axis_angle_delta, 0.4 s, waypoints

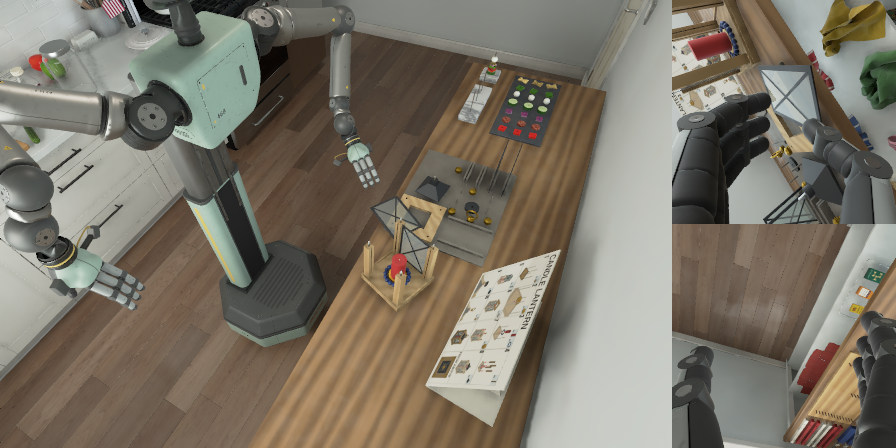R 201 -592 424, 1 0 -100, 91 41 1, 126, tips 0 -75 145, 23 74 147, 0 74 147, -23 74 147. L 458 227 103, 69 -47 -56, -24 58 -78, 29, tips 0 26 145, 23 -20 147, 0 -20 146, -23 -20 147. Base. Camera 884 -689 1188, -33 51 -80, 88 48 -6

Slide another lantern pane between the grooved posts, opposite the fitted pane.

right position: 0.0 0.0 0.0; index: 0.0 0.0 0.0; middle: 0.0 0.0 0.0; ring: 0.0 0.0 0.0
left position: 0.8 0.8 -0.3; rotation: -0.91 -0.21 0.35 17.2; gripper: 2.6; thumb: 0.0 -0.3 0.0; index: 0.0 -0.1 0.0; middle: 0.0 -0.1 0.0; ring: 0.0 -0.1 0.0
base: 0.0 0.0 0.0
